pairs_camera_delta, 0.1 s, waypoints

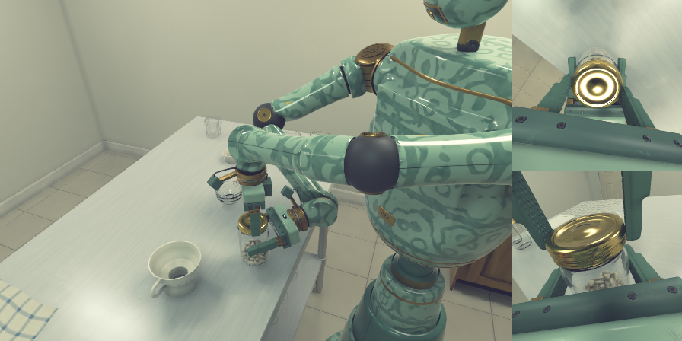R -21 172 899, -93 35 -13, -30 -50 81, 76. L -5 120 872, 4 84 54, -10 -53 84, 72. Camera 729, -4 -84 -54

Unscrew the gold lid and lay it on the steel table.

R: position x=+0 y=-1 z=+1 rotation rx=+0.3 ry=+5.2 rz=+3.5 grip=-10 | L: position x=+0 y=+0 z=+0 rotation rx=-1.8 ry=-44.9 rz=-28.8 grip=-10
